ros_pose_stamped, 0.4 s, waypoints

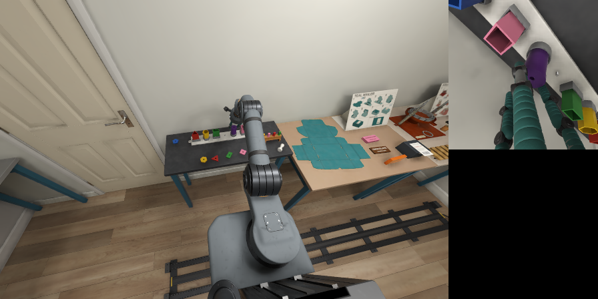R 834 -51 108, 46 1 -89, -89 -3 -46, 53. Base. Head -9 52. Camera 7 157 883, 61 -10 -79, -16 -99 0
pose: {position: {x: 0.8340, y: -0.0512, z: 0.1076}, orientation: {x: -0.697, y: 0.677, z: -0.165, w: 0.171}}
gripper: {position: 0.0526}
base: {forward: 0.0000, left: 0.0000, turn_left: 0.000}
head: {pan: -0.163, tilt: 0.909}

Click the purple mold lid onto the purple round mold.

pose: {position: {x: 0.8321, y: -0.0509, z: 0.1076}, orientation: {x: -0.698, y: 0.678, z: -0.159, w: 0.166}}
gripper: {position: 0.0680}
base: {forward: 0.0000, left: -0.0001, turn_left: 0.000}
